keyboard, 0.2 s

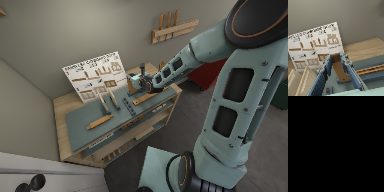R -91 462 539, -50 42 76, 84 0 55, 26. Base. Camera 1525, 0 79 62, 100 0 0

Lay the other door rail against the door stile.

> z20
